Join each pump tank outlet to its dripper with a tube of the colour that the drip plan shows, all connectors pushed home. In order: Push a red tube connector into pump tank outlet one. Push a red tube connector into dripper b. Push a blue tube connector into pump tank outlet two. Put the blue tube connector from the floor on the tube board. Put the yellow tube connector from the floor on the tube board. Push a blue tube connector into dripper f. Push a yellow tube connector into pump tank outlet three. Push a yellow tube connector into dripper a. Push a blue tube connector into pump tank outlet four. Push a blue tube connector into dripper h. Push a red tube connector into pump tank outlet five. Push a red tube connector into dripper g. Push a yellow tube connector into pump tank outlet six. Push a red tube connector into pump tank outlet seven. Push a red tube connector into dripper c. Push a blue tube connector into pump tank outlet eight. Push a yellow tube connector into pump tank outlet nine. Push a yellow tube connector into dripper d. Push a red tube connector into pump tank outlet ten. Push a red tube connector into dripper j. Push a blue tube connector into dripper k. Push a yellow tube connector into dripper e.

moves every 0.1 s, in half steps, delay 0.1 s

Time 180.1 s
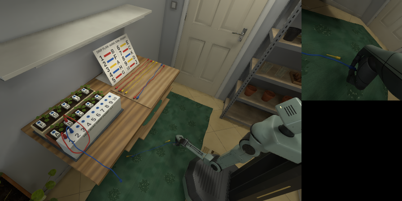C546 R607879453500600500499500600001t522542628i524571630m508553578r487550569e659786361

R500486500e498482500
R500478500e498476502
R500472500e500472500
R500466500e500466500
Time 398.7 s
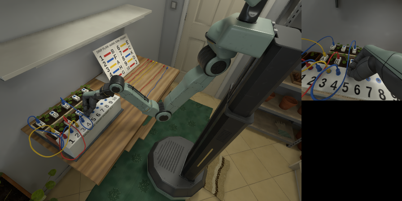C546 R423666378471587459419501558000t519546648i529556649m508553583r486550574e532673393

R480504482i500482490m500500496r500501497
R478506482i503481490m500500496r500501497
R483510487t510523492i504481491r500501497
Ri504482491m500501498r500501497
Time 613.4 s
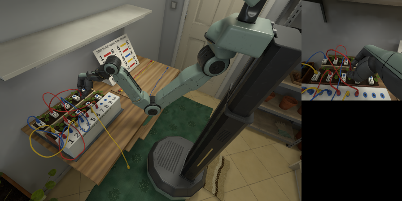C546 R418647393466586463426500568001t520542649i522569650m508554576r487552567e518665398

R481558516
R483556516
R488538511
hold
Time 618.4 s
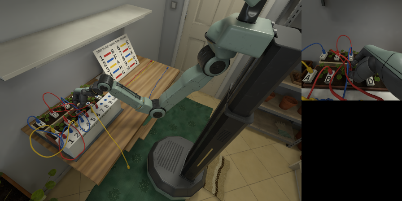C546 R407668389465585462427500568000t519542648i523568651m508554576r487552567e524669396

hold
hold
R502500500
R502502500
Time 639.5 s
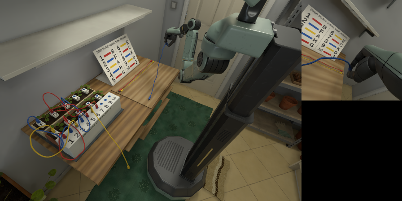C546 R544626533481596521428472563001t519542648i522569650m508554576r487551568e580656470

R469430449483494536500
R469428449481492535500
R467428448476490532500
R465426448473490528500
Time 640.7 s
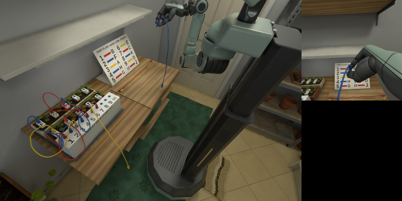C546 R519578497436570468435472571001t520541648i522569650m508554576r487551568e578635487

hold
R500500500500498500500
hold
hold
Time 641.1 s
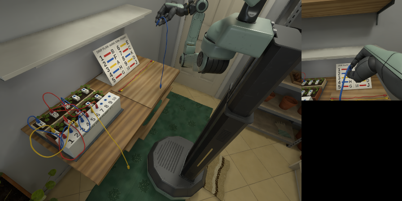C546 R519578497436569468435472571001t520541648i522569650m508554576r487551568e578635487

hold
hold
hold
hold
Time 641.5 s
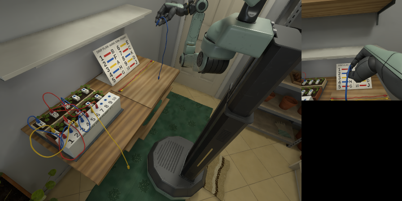C546 R519578497436569468435472571001t520541648i522569650m508554576r487551568e578635487

B496500500
B487500500
B475500500
B463500500
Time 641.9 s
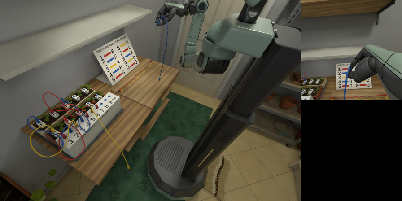C546 R522579496436570468435473571001t520541648i522569650m508554576r487551568e583635484

B454500500
B449500500
B447500501
B448500501
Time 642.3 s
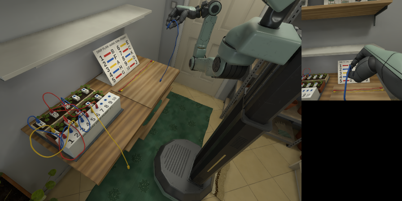C546 R541578486436569468435472571001t520541648i522569650m508554576r487551568e603635474

B452500500
B460500500
B469500500
B481500500
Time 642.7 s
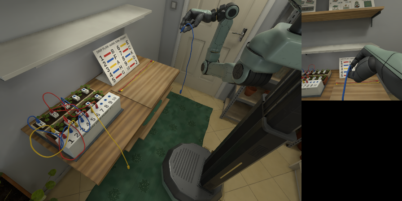C546 R559578476435569468435472571001t520541648i522569650m508554576r487551568e619635465

hold
hold
hold
hold
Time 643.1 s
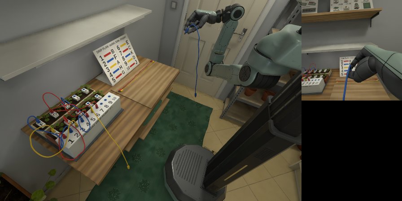C546 R561578475436569468435472571001t520541648i522569650m508554576r487551568e620635464

hold
hold
hold
hold
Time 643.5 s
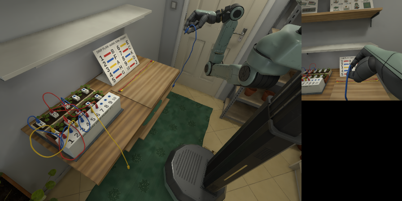C546 R561578475436569468435472571001t520541648i522569650m508554576r487551568e620635464

hold
R495500495
R465498470498498502500
R432498447499498504500
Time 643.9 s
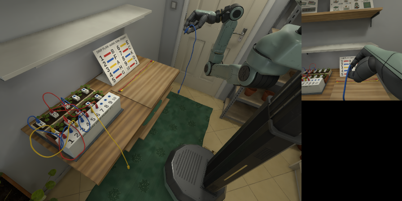C546 R560578474435569467435472571001t520541648i522569650m508554576r487551568e617635464

R417498433499496504500
R418498429497494505500
R426498429495492505500
R430498429493490506500
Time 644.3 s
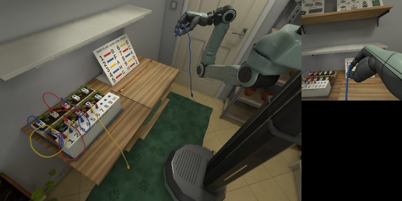C546 R542578459434566464433471569001t520541648i522569650m508554576r487551568e600637460

R433498424491490506500
R434500420491490504500t501514496i502487496
R442500416493488504500
R451498412493486506500
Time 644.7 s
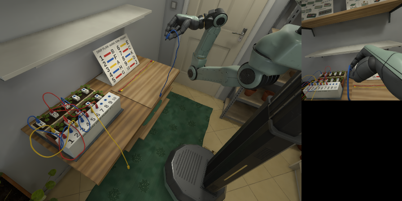C546 R527577441436561454429473565001t520541648i522569650m508554576r487551568e584639453

R461498408491486506500
R468500404489486504500
R476502403488482500500
R484502401487476499500i502485495
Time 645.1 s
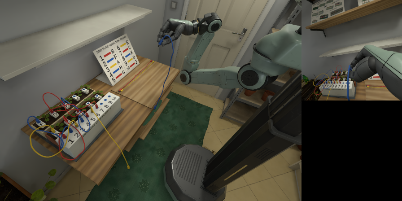C546 R519577420439555443423475559001t519542648i522569650m508554576r487551568e571642444

R488504402487472495500
R489512406486470493500
R488538423488474490500
R490568443489480486500
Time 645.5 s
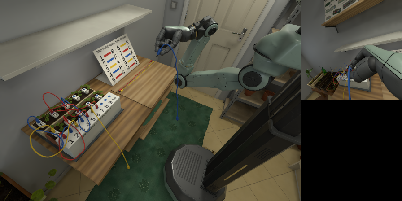C546 R516579398455551427411484543001t519541649i522568650m508554576r487551568e564646434

R494588471493488487500
R498598492498494488500
R500602500502498487500
R498602500503500487500
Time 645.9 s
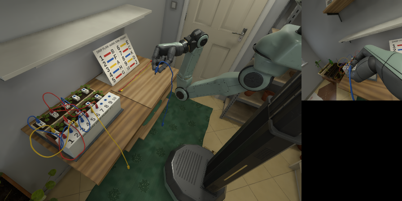C546 R516600392466552421407495537001t519541649i522568650m508554576r487551568e573662420

R498602498505502487500
R496596499508504488500
R492578500510506490500
R484562499512510489500
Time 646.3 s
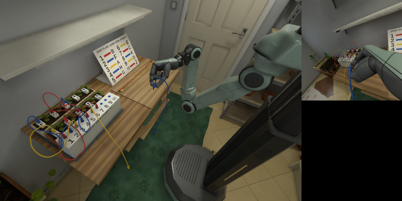C546 R515622392470558424408502538001t519541649i522568650m508554576r487551568e584673407

R471556496514518489500
R462556494516524489500
R458544492520526488500
R456530493522528489500
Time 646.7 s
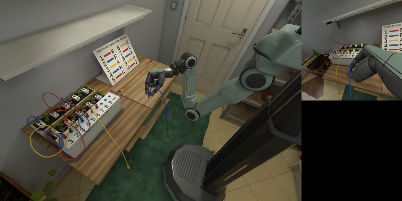C546 R508635392466568435414505551001t519541649i522568650m508554576r487551568e584676397

R454522493523530493500
R454516493523528493500
R447512490523526491500
R437512491520524490500
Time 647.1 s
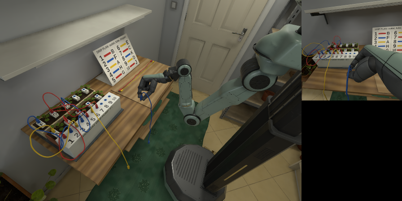C546 R497640391460580456427501568001t519541649i522568650m508554576r487551568e578675387

R419516492513514491500
R403520493505506495500
R400524498500502498500
R405526503
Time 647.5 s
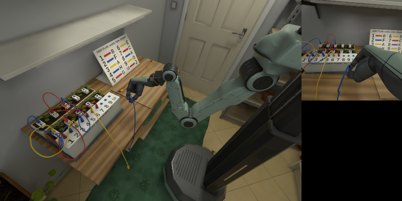C546 R479645390462586465433500574001t519541649i522568650m508554576r487551568e569671384

R417530511
R434532518
R462520514
hold
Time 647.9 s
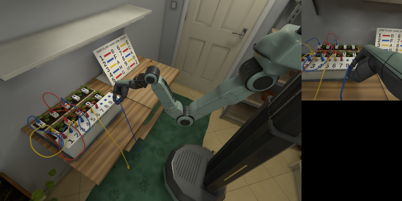C546 R463653393463586465432501574001t519541649i522568650m508554576r487551568e565668385

R498496500
hold
hold
hold
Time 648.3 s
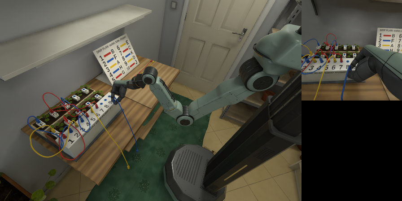C546 R462652393461585465433500574001t519541649i522568650m508554576r487551568e566669384

hold
R498498500
hold
hold
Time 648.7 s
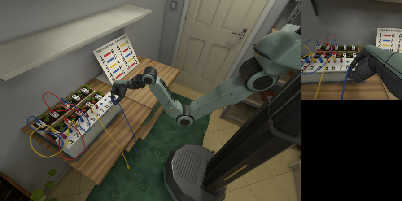C546 R462652393461585465433500574001t519541649i522568650m508554576r487551568e565668385

hold
hold
R472502512500500498500
R444504524497500496500
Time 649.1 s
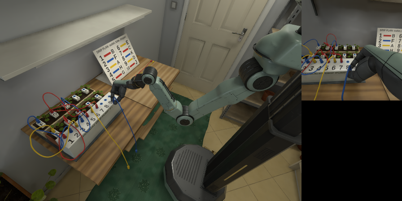C546 R461652393461585465433500574001t519541649i522568650m508554576r487551568e564667385

R432504528495500497500
R433506530
R436506527498502498500
R444512524498502498500
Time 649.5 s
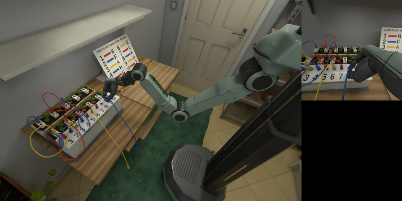C546 R446654399464585463433504574001t519541649i522568650m508554576r487551568e554660389

R463526518
R482536510500500500500
R495528503
R500514500
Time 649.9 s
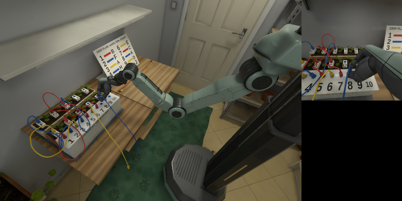C546 R439660402465586462433505574001t519541649i522568650m508554576r487551568e553659390

R500508500
hold
hold
hold
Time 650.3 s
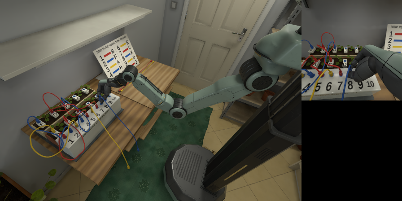C546 R439661402465586462433505574001t519541649i522568650m508554576r487551568e554659390

hold
hold
R500506500
R500512498
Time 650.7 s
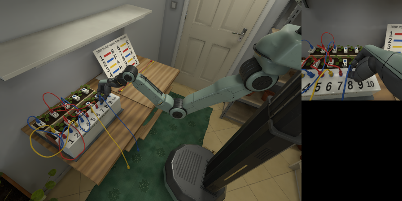C546 R439662402465585462433505574001t519541649i522568650m508554576r487551568e554659390

R502510498
hold
hold
hold
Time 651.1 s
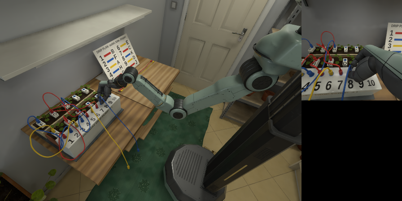C546 R439663402465585462433505574001t519541649i522568650m508554576r487551568e555660389

R500502502t502517495i503483494
R500504500t502519494i503481493
R500504500t502520494
R500506500500500498500t502520493
R500508500
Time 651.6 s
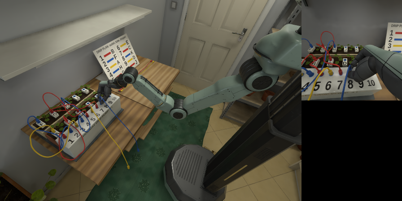C546 R439663402465585462433505574000t519542649i522568650m508554576r487551568e555660390

hold
hold
R500510500497500496500t502524491i504476490
R498512500497500495500t505537483i508463481m500500501
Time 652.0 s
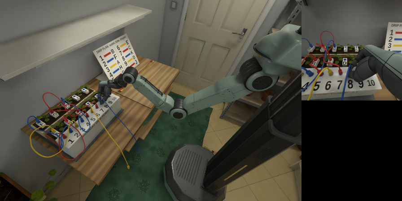C546 R439664402465586462433506574000t519542649i522569650m508554576r487551568e554660390

R500518500t506543478i509458475
R502528498499500496500t506544478i509457475
R502540498499500494500m500500499
R504548497498500492500
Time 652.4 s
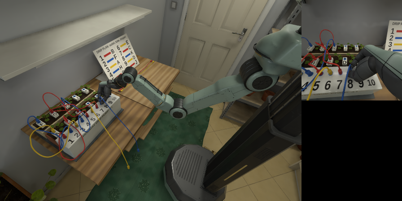C546 R439665402466586461433508574000t520543648i522568650m508554577r487551568e554659390

R504550497
R501538496
R499522496499500496500
R497506496500500500500
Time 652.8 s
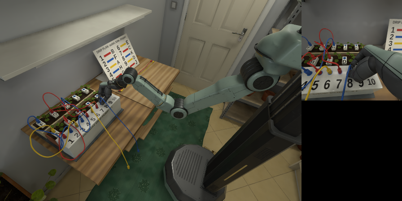C546 R440666402467586460433508574000t520542648i523568650m509554576r487551568e555660390

R498504498
R498504498
hold
hold
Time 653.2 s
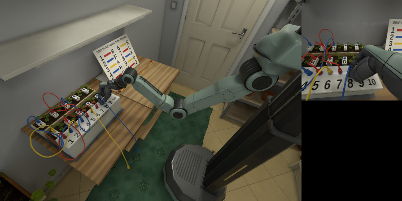C546 R439666402466585460433508574000t519543648i522568650m509554576r487551568e555660390

R498498498t506541479i508460477
R498492500500500500500t505537483i507464481r500501499
Rt505534485i506467483
Rt505532486i506469485
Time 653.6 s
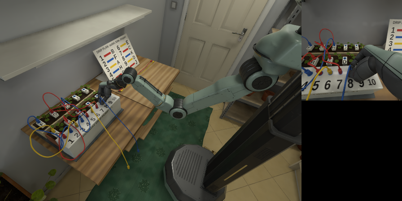C546 R439666402467586460433508574000t519542648i522568650m509554576r487552567e554660390

Rt505530488i506471487
Rt504529488i505472487
R500494500t503522492i504479491
R500496500t501508498i501492498
R500498502t500499500i499500500
hold
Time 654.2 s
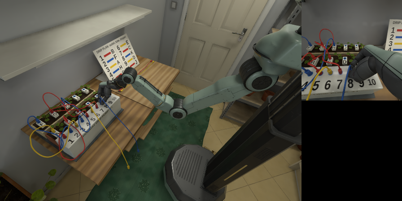C546 R439666402466585460433508574001t518541649i522569651m509554576r487552567e555660390

Rt500500499i500500499
R502500500t501500499i500501499
Rt501498499i500503499
Rt501495500i499507500m500500502r500498504
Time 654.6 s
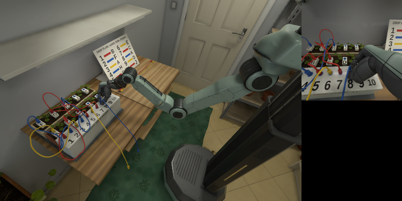C546 R439666402466585460433508574004t519539648i521571650m509554576r487552567e555660390

Rm500499509r500498506
Rt500498500m500500507r500499506
R503498504m500500504r500499507
R520480518t500501500m499498505r500499506
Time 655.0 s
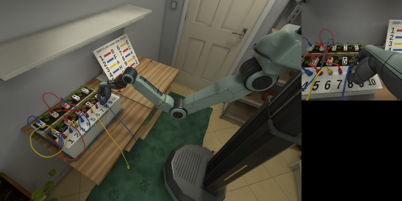C546 R439666402466585460433508574011t519535648i521577650m509553583r487550573e555660390

R541458532i500498500m499499507r500498505
R551436541t500504501i500495500r500499503
R558428543502496502500
R569440549504494501500t500504500i500495500
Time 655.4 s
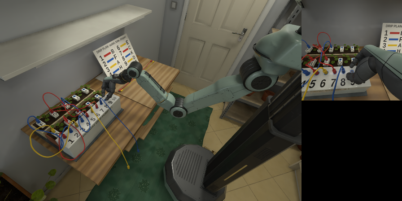C546 R448655409466585461433507574007t519537649i521574650m508552589r487548580e556660395

R578460553504492501500t500505500i501495500
R583474558505492503500t500505500i501495500
R586484562505492503500t500502500i500499500
R584490569504492501500t501506498i501493498m500500499r500500499
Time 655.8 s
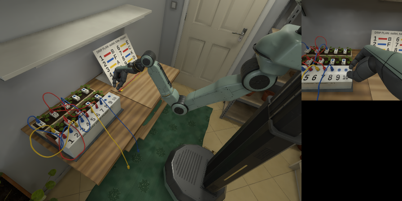C546 R466647421465586463429502571000t519543649i522568650m508552590r487548580e564664403

R578496574504492499500t500502500i500499500m500501500r499500500
R573502579502492500500r499500500
R568508584502494500500r500500501
R567512586500496500500r501500500
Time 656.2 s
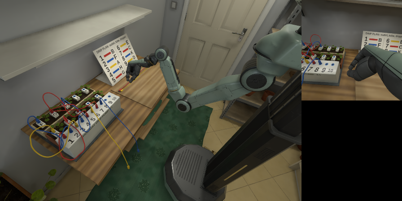C546 R483646438466587463426500567000t520545649i522567650m508553590r486548580e573666412

R564514585500496500500
R562514585502496498500
R560514586502496498500
R559514586505496497500
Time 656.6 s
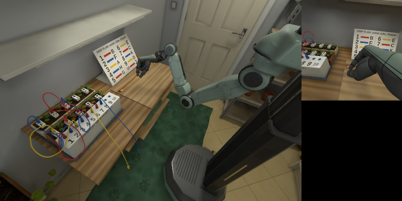C546 R497649457468587462424500564000t519545649i522567650m508553590r487548580e581666421

R557516586509496494500
R555518587513498491500
R553518587514498491500
R551518588518498488500
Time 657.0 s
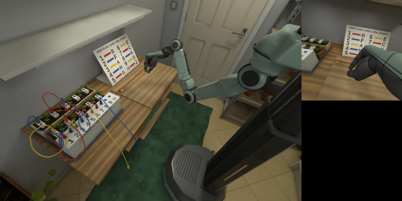C546 R510653477473591468422499562000t519545649i522567650m508553590r487548580e587663430

R549520588522498487500
R544520587524500487500
R544520587527500484500
R542522585531500481500
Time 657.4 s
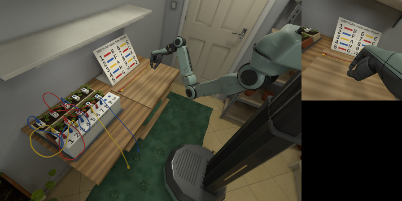C546 R522658497482597482421497561000t519545649i522567650m508553590r487548580e590660436

R540522586531500481500
R538524584533500481500
R535524581535500481500
R535524579535500481500
